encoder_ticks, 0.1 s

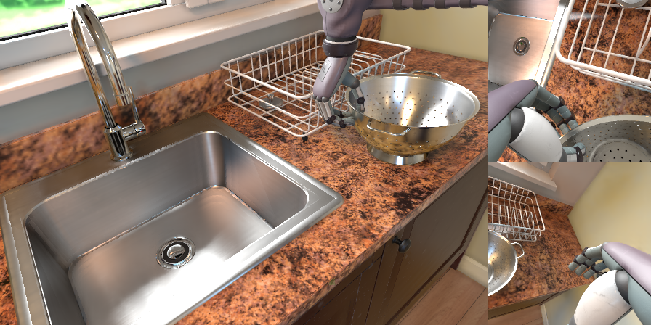R joints -54 22 7 69 -44 86 56, 482 88 1424, 0 0 -100, 100 0 0, 114, tips 15 -24 137, 21 109 141, 4 109 141, -13 110 136, -28 111 118. L joints -27 50 -86 73 37 83 49, 550 433 1124, 7 -60 -80, 10 -79 60, 12, tips 15 -28 140, 21 -54 141, 4 -55 141, -12 -56 136, -27 -58 121. Torso joints 565. Camera -124 578 1484, 80 13 -59, 10 -99 -9
1432,2300,2131,2832,1546,3030,2685,114,15,-24,137,21,109,141,4,109,141,-13,110,136,-28,111,118,1739,2619,1065,2877,2469,2996,2611,12,15,-28,140,21,-54,141,4,-55,141,-12,-56,136,-27,-58,121,565

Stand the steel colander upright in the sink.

1432,2300,2131,2832,1546,3030,2685,114,15,-24,137,21,109,141,4,109,141,-13,110,136,-28,111,118,1739,2620,1065,2876,2469,2996,2611,3,15,-33,140,21,-49,141,4,-49,141,-12,-51,136,-27,-52,121,565
